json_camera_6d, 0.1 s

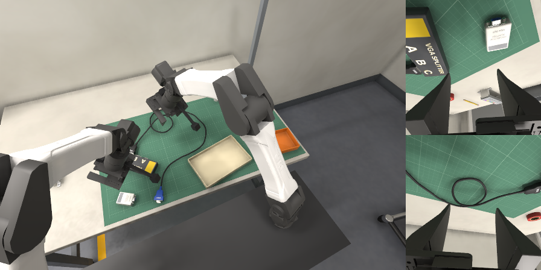R -131 -63 821, -40 25 88, -71 53 -47, 73. L -276 146 713, -46 45 76, -22 77 -59, 75. Camera 1495, 0 -57 -82
{"right": {"position": [-0.131, -0.063, 0.821], "rotation": [0.583, 0.812, 0.032, -0.709, 0.528, -0.468], "gripper": 0.073}, "left": {"position": [-0.276, 0.146, 0.713], "rotation": [0.861, 0.440, 0.255, -0.220, 0.775, -0.593], "gripper": 0.075}}

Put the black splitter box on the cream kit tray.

{"right": {"position": [-0.153, -0.018, 0.805], "rotation": [0.696, 0.718, 0.019, -0.620, 0.615, -0.488], "gripper": 0.073}, "left": {"position": [-0.311, 0.169, 0.686], "rotation": [0.900, 0.376, 0.218, -0.170, 0.766, -0.620], "gripper": 0.075}}
